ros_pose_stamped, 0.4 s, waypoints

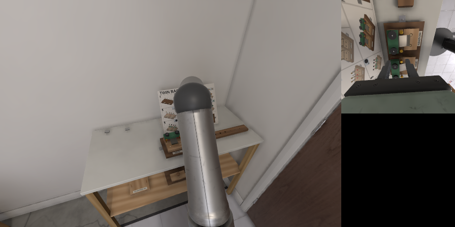R 582 -160 134, -1 10 -99, -100 -4 0, 40. Base. Camera 16 123 678, 77 -25 -59, -31 -95 0
pose: {position: {x: 0.5819, y: -0.1597, z: 0.1343}, orientation: {x: -0.722, y: 0.690, z: 0.039, w: 0.035}}
gripper: {position: 0.0404}
base: {forward: 0.0000, left: 0.0000, turn_left: 0.000}

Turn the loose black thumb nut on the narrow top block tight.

pose: {position: {x: 0.5635, y: -0.1452, z: 0.1456}, orientation: {x: -0.871, y: 0.485, z: 0.065, w: 0.034}}
